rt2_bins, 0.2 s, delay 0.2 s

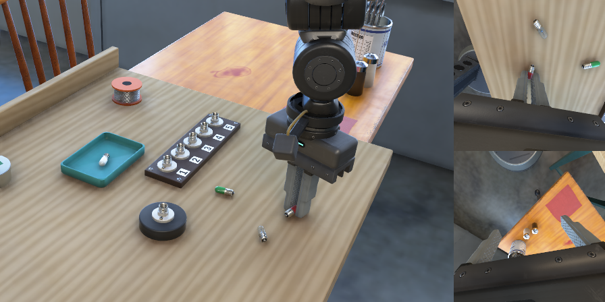R 456 27 247, 0 0 -100, 0 100 0, 110. L 226 494 13, 0 0 -100, 95 30 0, 8. Camera -246 926 486, 71 -46 -54, -50 -86 9

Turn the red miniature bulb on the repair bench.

0 128 128 128 128 128 128 0 128 128 130 128 128 133 241
